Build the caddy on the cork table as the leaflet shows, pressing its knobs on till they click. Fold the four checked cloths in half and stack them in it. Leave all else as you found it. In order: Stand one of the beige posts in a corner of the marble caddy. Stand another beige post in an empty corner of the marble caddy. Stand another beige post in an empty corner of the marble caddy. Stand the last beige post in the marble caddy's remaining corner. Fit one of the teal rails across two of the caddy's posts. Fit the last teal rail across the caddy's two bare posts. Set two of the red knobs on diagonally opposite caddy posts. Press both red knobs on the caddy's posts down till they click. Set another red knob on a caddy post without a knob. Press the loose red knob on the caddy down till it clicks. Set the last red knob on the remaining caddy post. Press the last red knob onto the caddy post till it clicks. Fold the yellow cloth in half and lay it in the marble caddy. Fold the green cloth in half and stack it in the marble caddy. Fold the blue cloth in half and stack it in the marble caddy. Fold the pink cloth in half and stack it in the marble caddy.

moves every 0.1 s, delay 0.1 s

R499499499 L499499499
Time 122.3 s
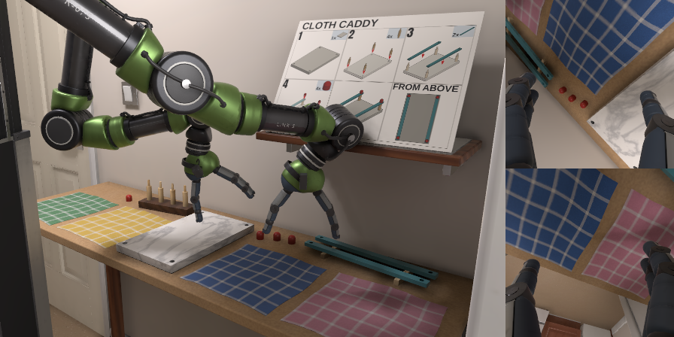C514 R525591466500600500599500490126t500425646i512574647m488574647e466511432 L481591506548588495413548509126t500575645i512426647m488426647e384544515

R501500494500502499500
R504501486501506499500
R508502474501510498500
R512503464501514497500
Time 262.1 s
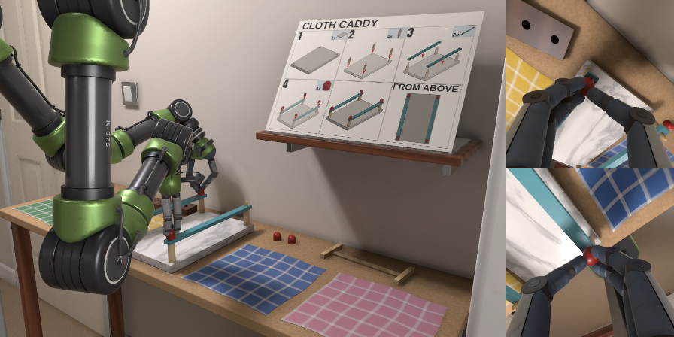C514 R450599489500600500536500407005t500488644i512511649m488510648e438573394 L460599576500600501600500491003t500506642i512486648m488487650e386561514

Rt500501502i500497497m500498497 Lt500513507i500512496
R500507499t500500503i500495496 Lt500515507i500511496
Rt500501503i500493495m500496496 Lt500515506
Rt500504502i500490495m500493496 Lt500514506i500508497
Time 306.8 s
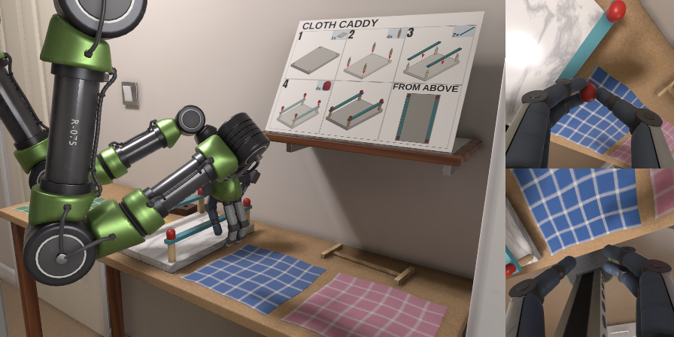C514 R484591458502599513560509421034t500474646i512525647m488525647e423572403 L483592524515599508599485494011t500515644i512487646m488486646e384569490

L432499492500501505500
L433500492500501505500
L433501492500501505500
L433501492500501505500
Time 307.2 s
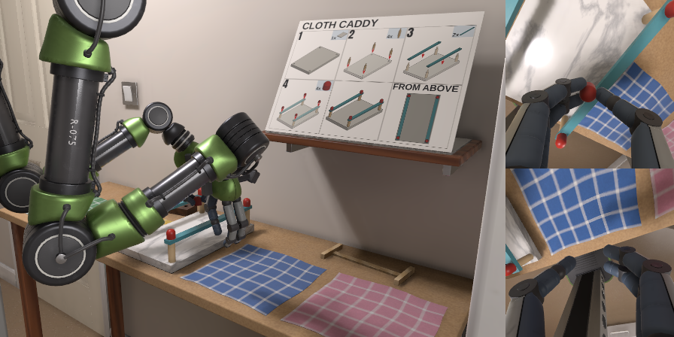C514 R484591458502599513560509421034t500474646i512525647m488525647e423572403 L460592521511599508599490493011t500515644i512487646m488486646e368573485

L433501492500501505500
L434501492500501505500
L439501493
L445501493500501504500
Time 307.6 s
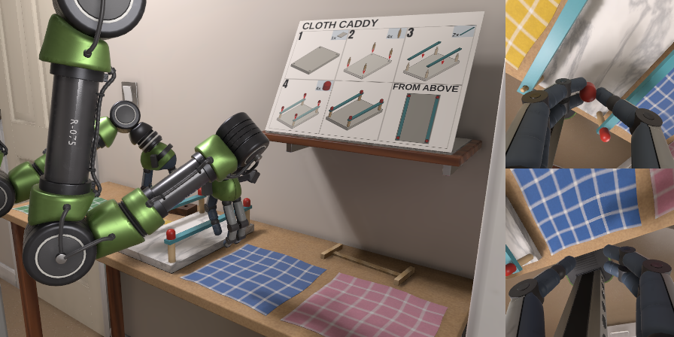C514 R484591459502599513560509421034t500474646i512525647m488525647e423572403 L438592519506600508599494492011t500515644i512487646m488486646e352575477

L453501494
L460501494500500503500
L466502495
L471502496
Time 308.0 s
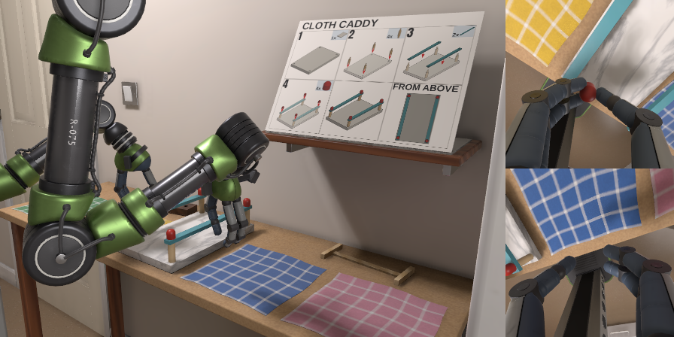C514 R484591458502599513560509421034t500474646i512525647m488525647e423572403 L423592517504600508600497491011t500515644i512487646m488486646e341574469

L476502496
L481501497
L487501498
hold
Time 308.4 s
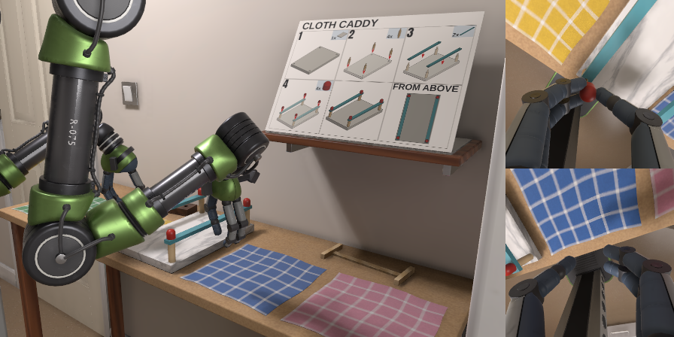C514 R484591458502599513560509421034t500474646i512525647m488525647e423572403 L415593516503600508600498491011t500515644i512487646m488486646e336572463

hold
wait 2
Lt500484494i500516493
L500500499
L501501499
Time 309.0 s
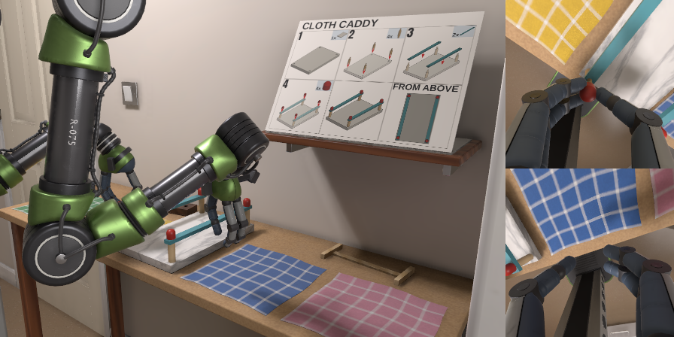C514 R484591458502599513560509421034t500474646i512525647m488525647e423572403 L414593516503600508600498491011t500515644i512487646m488486646e335572462

hold
hold
hold
L501502500499500499500
L501505500
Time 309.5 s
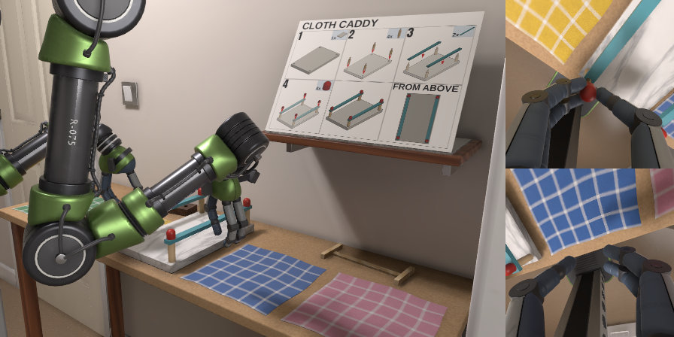C514 R484591458502599513560509421034t500474646i512525647m488525647e423572403 L414594516503600508600498491012t500515644i512488646m488486646e335572462

L501508500
L500510500
L500510500500500499500
L500509500
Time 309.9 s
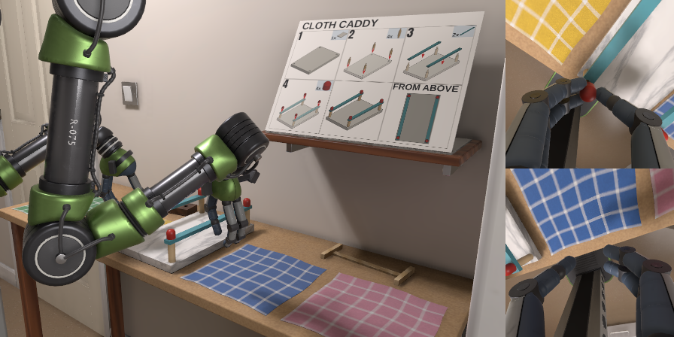C514 R484591458502599513560509421034t500474646i512525647m488525647e423572403 L415596516503600507600497491012t500515644i512488646m488486646e334572462

L500507500
L500505500
L499504499
L499504499
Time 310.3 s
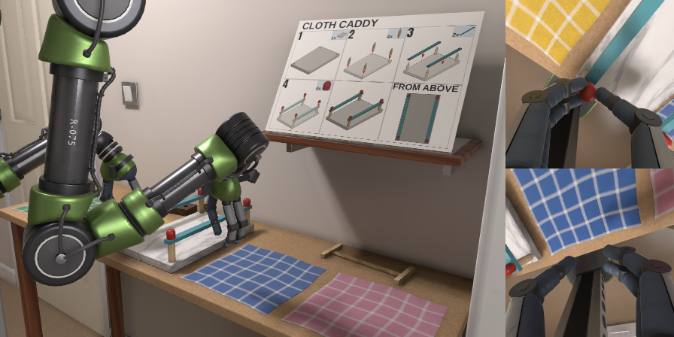C514 R484591458502599513560509421034t500474646i512525647m488525647e423572403 L415599516504600507600496491012t500515644i512488646m488486646e334571461

L499504499
L500505500
L500504500
L500504500
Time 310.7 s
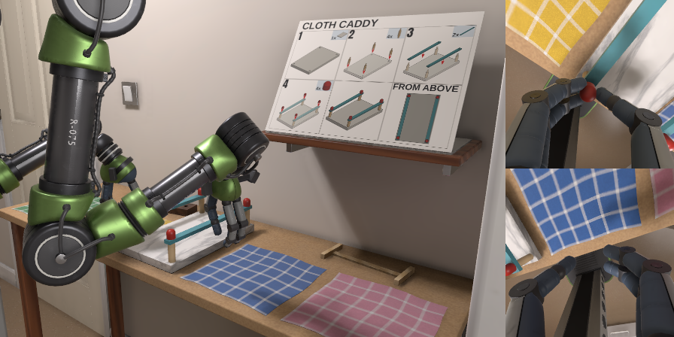C514 R484591458502599513560509421034t500474646i512525647m488525647e423572403 L415600516504600507600497491012t500515644i512488646m488486646e333571460

L499504499
L499504499
hold
hold
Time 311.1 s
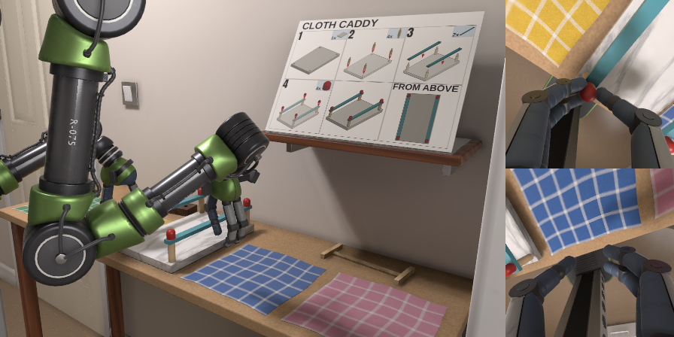C514 R484591458502599513560509421034t500474646i512525647m488525647e423572403 L415601516504600507600496491011t500515644i512488646m488486646e333571460

hold
Lt500492497i500508497m500509497
Lt500500501i500501500m500501500
Lt500502500i500499500m500498500
Lt500502500i500497500m500497500
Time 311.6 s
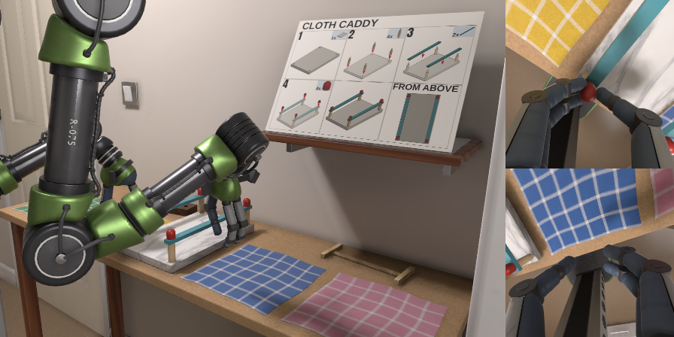C514 R484591458502599513560509421034t500474646i512525647m488525647e423572403 L415602516504600507600496491013t500516644i512487646m488486646e332571460

Lt500503499i500496500m500496500
hold
Lt500501500
Li500497500m500498500
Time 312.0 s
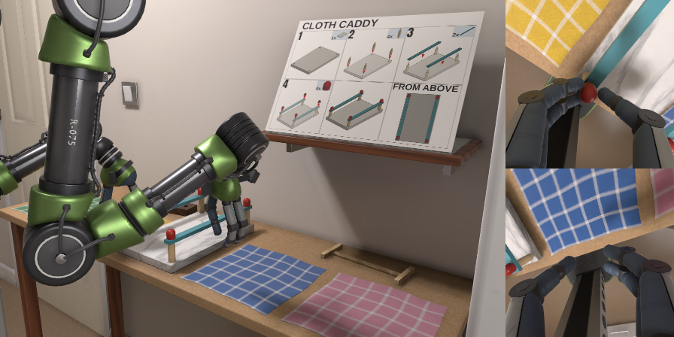C514 R484591458502599513560509421034t500474646i512525647m488525647e423572403 L415602516504600506600496491020t500519644i512483646m488482646e332571460

Lt500501501i500497500
hold
Lm500499500
Lt500501500i500499500
Lt500501500
hold
L500499500
L499496500499500501500
L499492500498500502500
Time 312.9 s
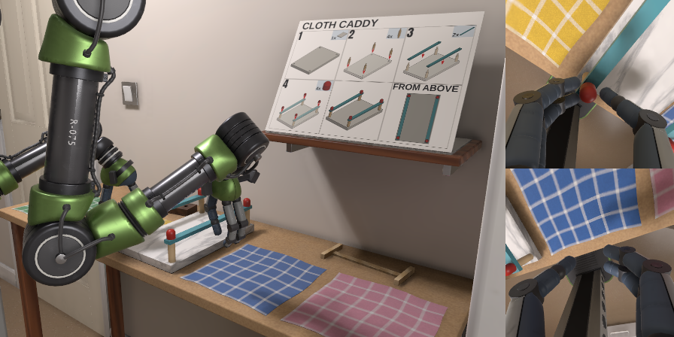C514 R484591458502599513560509421034t500474646i512525647m488525647e423572403 L415602516504600506600497491025t500521645i512480647m488480646e332571460

L499490500497500502500
L499489500496500502500
L499489500496500502500
L499489500497500502500
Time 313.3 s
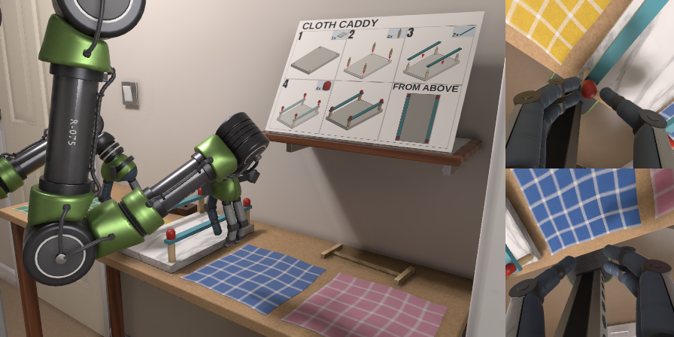C514 R484591458502599513560509421034t500474646i512525647m488525647e423572403 L415599516502600503600498492025t500521645i512480647m488480646e335572462

L499492499498500502500
hold
hold
hold
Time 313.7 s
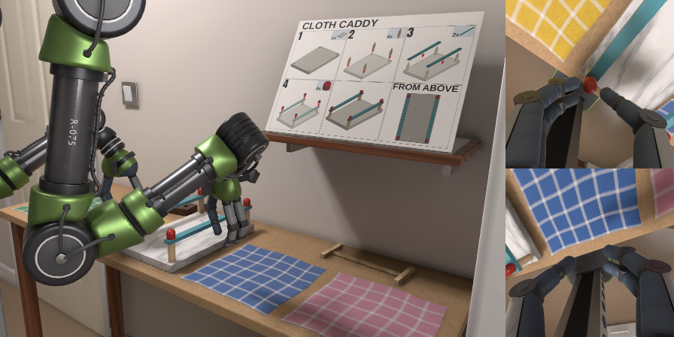C514 R484591459502599513560509421034t500474646i512525647m488525647e423572403 L414596516500600501600500492025t500521645i512480647m488480646e337573464

hold
Lt500491501i500507501m500506501
hold
Lt500490501i500507501m500507501
Lt500493499i500508499m500509499
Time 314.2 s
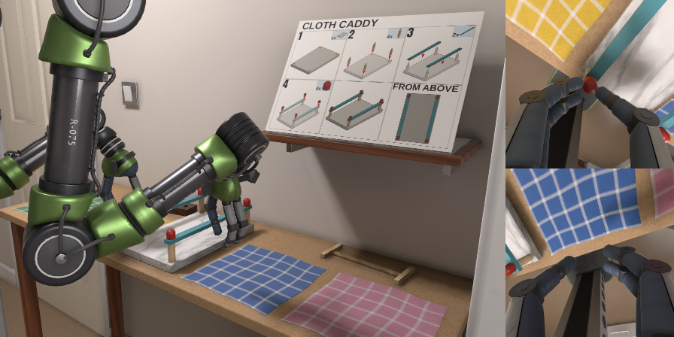C514 R484591458502599513560509421034t500474646i512525647m488525647e423572403 L414596516500600501600500492013t500514646i512485648m488484647e338573464

Lt500496499m500507499
Li500505499
hold
hold
hold
